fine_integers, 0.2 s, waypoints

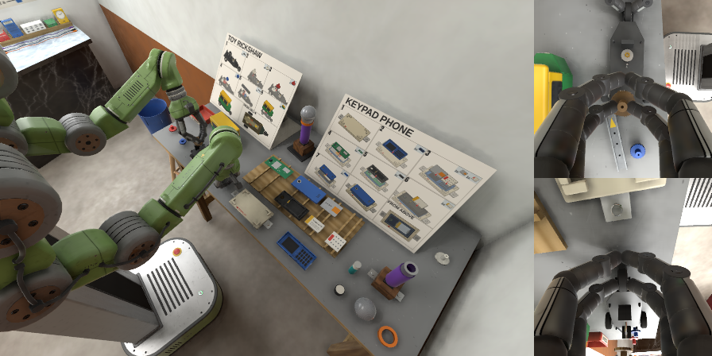R 439 -32 26, 0 31 -95, -100 1 0, 0, tips 18 -7 146, 18 6 146, -18 11 146, -18 -13 147. L 443 128 99, 1 -42 -91, -100 -1 -1, 0, tips 18 8 147, 18 -4 147, -18 -12 147, -18 12 146. Base. Camera 255 -529 721, 35 47 -81, 79 -61 -1
43890,-3160,2557,-20411,20547,3244,0,1842,-736,14606,1842,555,14585,-1842,1124,14638,-1842,-1275,14654,44338,12814,9881,19976,-19720,4480,0,1849,782,14667,1842,-439,14694,-1842,-1235,14671,-1842,1179,14636,0,0,0

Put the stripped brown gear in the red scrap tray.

43893,-3167,2400,-20427,20577,3230,0,1842,-519,14511,1842,266,14409,-1842,525,14441,-1842,-718,14464,46346,16267,10213,19917,-19745,4462,0,1849,368,14507,1842,182,14450,-1842,-697,14509,-1842,592,14432,-10,-7,-2
